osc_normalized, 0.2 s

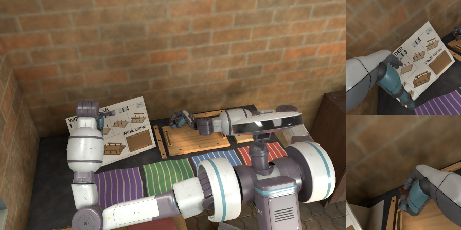R 781 225 60, 27 83 -48, 95 -31 0, 4, tips 24 40 133, 27 73 134, 9 55 80. L 593 614 247, 0 0 -100, -100 0 0, 119, tips 21 14 152, 30 -130 154, 6 -130 154. Base. Camera -582 509 1261, 76 -17 -63, -22 -97 -1

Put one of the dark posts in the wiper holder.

[0.000, -0.013, -0.004, 0.000, 0.000, 0.000, 1.00, 0.000, 0.000, 0.000, 0.000, 0.000, 0.000, 0.000, 0.000, 0.000, 0.000, 0.000, 0.000, 0.000, 0.000, 0.000, -1.00, 0.000, 0.000, 0.000, 0.000, 0.000, 0.000, 0.000, 0.000, 0.000, 0.000, 0.000, 0.000]
